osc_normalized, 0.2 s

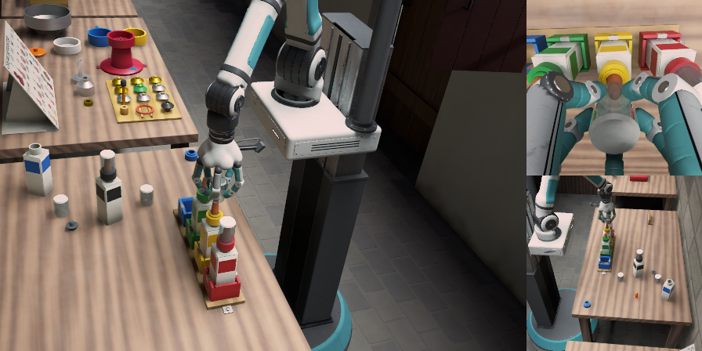R 372 280 258, 0 0 -100, 83 56 0, 33, tips 0 -26 146, 24 -8 146, 14 20 146, -14 19 146, -23 -7 147. Base. Camera 737 1358 1093, -34 -75 -56, -94 34 11

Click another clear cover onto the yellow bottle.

[0.008, 0.005, -0.145, 0.000, 0.000, 0.000, 0.77, 0.000, 0.000, 0.000, 0.000, 0.000, 0.000, 0.000, -0.004, -0.006, 0.000, 0.000, 0.000, 0.000, 0.000, 0.000, 0.000, 0.000, 0.000]
